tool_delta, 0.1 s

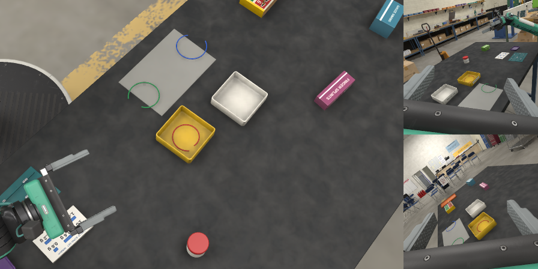R -107 984 332, 84 7 53, 46 40 -79, 110. L 4 938 990, 2 7 -100, -92 39 1, 110. Camera 1235, 9 91 41, 100 -10 0

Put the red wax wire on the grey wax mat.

R503499500 L502499500
